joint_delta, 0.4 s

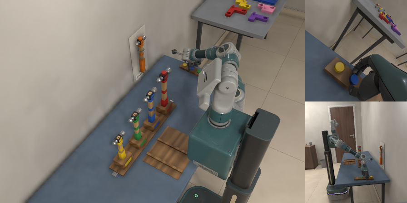R joints 83 67 -121 59 -119 55 -79, 493 -669 30, 1 -4 -100, 6 -100 4, 32, tips 15 24 124, 23 70 125, 6 71 125, -10 40 65, -21 39 59. Torso joints 616. Base. Camera -132 639 1304, 40 -54 -74, -83 -55 -4

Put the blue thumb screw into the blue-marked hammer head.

R500500500499500500499487t501509498i500495499m500494499r500501498l500500498 B500500500
